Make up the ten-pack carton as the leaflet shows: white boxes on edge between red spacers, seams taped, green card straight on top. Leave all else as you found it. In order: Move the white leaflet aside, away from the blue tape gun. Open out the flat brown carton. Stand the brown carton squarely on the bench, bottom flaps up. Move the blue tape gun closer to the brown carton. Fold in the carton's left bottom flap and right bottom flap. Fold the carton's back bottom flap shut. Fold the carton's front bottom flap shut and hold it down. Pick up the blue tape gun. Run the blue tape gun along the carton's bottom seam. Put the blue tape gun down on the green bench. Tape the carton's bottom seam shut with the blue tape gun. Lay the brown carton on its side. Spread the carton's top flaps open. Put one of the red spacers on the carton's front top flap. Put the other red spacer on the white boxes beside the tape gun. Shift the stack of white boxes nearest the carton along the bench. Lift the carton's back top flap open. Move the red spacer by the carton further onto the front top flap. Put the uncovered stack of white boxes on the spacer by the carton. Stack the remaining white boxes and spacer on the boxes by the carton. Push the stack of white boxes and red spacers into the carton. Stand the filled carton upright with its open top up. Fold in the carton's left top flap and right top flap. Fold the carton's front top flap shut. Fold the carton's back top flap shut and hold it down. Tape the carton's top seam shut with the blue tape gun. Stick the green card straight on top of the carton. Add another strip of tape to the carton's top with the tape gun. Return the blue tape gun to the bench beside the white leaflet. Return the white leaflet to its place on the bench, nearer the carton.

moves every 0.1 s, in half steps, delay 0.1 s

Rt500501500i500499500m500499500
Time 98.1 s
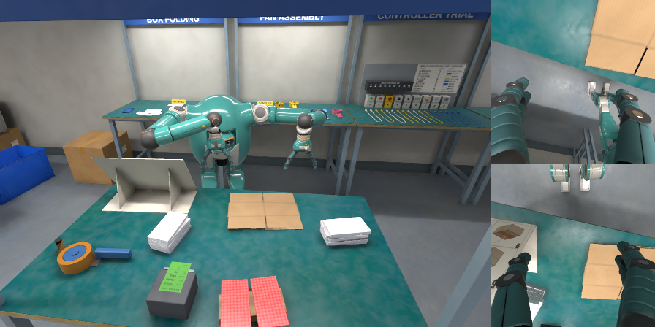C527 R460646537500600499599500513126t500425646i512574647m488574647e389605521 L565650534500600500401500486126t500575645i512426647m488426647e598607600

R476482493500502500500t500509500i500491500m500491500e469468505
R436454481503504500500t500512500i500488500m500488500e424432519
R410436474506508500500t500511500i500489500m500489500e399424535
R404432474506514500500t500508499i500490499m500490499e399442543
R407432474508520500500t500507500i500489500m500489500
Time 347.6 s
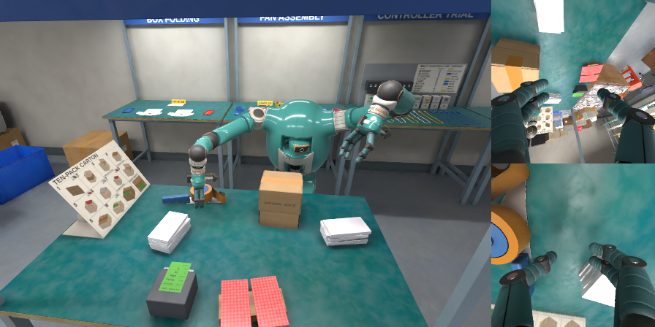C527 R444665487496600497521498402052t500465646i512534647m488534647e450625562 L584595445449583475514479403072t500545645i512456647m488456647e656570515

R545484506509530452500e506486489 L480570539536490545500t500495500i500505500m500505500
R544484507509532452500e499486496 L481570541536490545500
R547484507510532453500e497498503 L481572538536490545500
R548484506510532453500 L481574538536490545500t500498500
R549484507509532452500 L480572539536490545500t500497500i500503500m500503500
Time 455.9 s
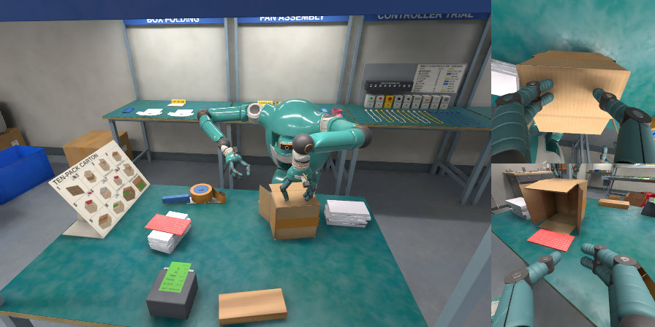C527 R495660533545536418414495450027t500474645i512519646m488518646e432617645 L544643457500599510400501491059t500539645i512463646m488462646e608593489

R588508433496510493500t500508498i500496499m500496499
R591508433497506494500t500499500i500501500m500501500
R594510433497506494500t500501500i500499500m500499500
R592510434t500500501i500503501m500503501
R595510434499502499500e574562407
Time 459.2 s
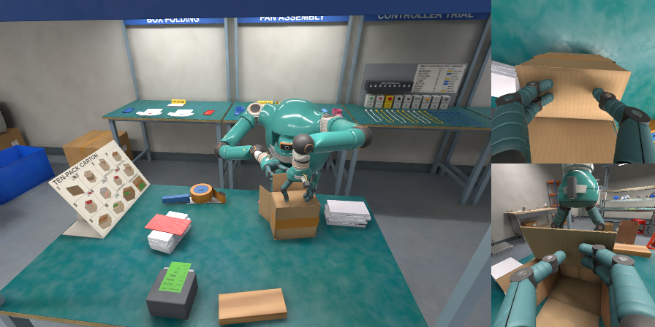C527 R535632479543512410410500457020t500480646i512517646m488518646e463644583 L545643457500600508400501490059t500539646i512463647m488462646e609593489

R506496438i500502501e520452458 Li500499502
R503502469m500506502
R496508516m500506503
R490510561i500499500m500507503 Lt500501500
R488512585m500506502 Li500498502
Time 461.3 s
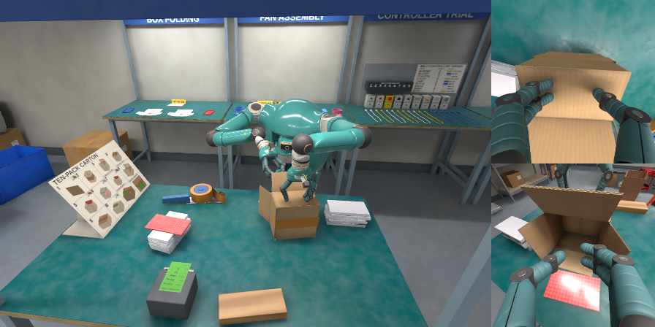C527 R532642504534552422408499460022t500480646i512519647m488519647e452633589 L544643457501600509400501490059t500539645i512462646m488462646e608593489

R500502494
hold
hold
R499512499497478511500t500495500i500505500m500504500 L503494486
R499520499494456523500t500487500i500513500m500513500 L504470473
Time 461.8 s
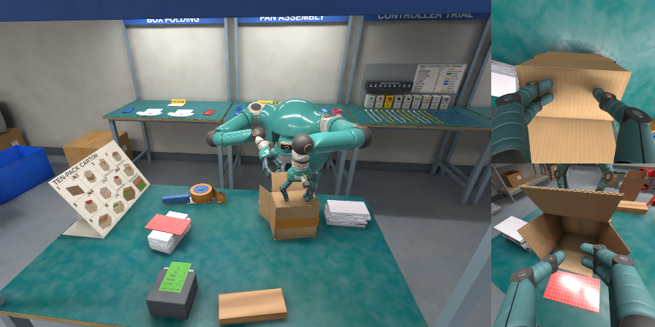C527 R532643504535552422409498458022t500480646i512519647m488519647e452633588 L545643457501600509400502491060t500539645i512463647m488462646e608593489

R496522499493448527500t500479500i500521500m500521500 L500468480t500500501i500499500
R499520501491448528500t500475500i500526500m500526500 Lt500499500i500502499
R499520501493452527500t500473500i500528500m500528500
R499520501494454525500t500475500i500528500m500526500 Li500502499
R500518500493452524500t500472499i500524500m500523500
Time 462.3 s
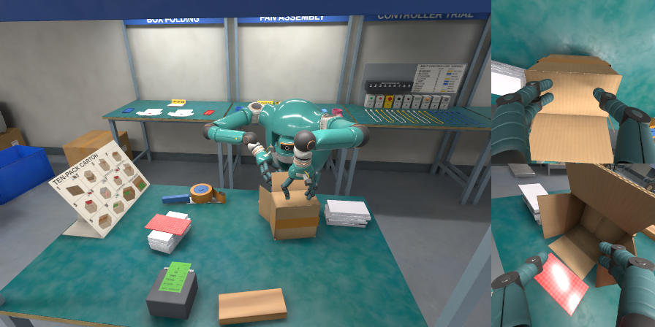C527 R532649504553559440442474423085t500448646i512551648m488551648e447623591 L545639454501600510400501490060t500539646i512462647m488462646e606592489

R500518500491452525500t500473495i500524495m500524495
R501520501493452527500t500475490i500528488m500529488
R501520501493450527500t500477486i500526486m500527486
R500522500491448528500e523494472
R500522500491446528500e527490468
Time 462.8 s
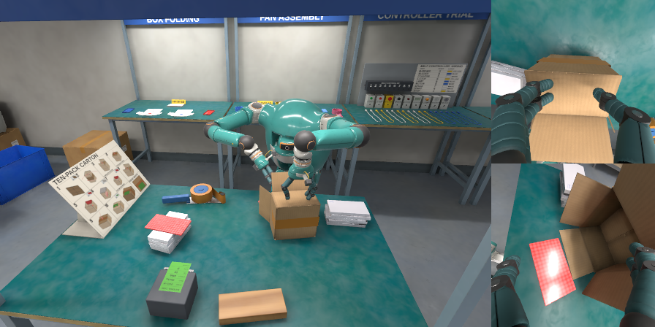C527 R532654505560570462490459409126t500410636i512590637m488590637e450620586 L545639454501600510400501490060t500539646i512463647m488462646e606592489

R503520500491446528500t500496496
R503522500491448528500
R501522501491448528500t500500499i500501499
R501522501491448528500
R503522500493448530500
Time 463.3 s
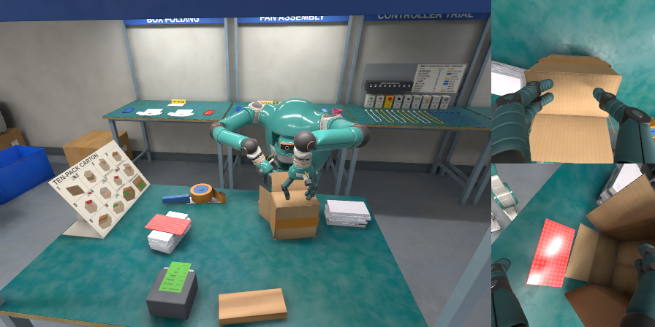C527 R532661505553583485545457422126t500404630i512596633m488595633e459618577 L545639454501600510400501490060t500539646i512463647m488462646e606592489

R503520500493448530500
R503520500491448528500e541478468
R503522500491448528500
R504522501491448528500
R504520501491448528500
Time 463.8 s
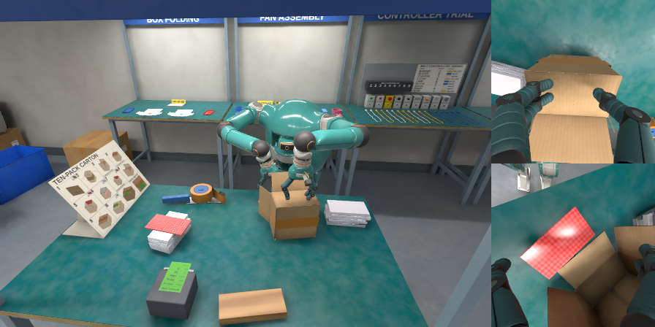C527 R533667506532595500587471459126t500404630i512596633m488595633e470613568 L545639454501600510400501490060t500539646i512463647m488462646e606592489

R503520503491448528500
R503522503491448528500
R503522503491448528500e533484485
R503520503491452525500e530484487
R501512501496472516500
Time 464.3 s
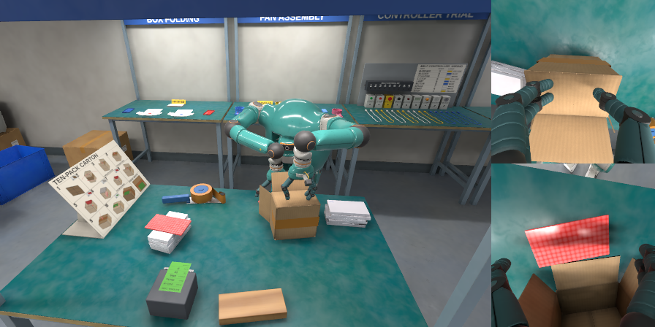C527 R533673507504600501600496508126t500404630i512596633m488595633e480610563 L545639454501600510400502490060t500539646i512463647m488462646e606592489

R501504501
R500502500500500500500
R501500499
R500504500t500501502i500497501m500498501
R497526503500498500500t500499500i500499501m500499501
